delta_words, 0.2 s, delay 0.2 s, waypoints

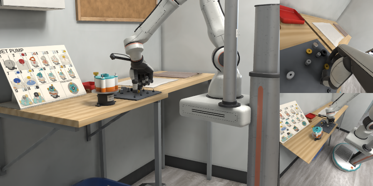R -17 315 1753, 0 100 2, 26 -2 97, 16, tips 24 40 155, 25 93 157, 9 62 106, -14 57 94, -30 56 84. Base. Camera 1174, 0 18 98, 100 2 0

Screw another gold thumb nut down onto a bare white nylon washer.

R right 1 near 1 tipaway 0 close 8t500506500i500495500m500500499r500500500l500500500 B500500500
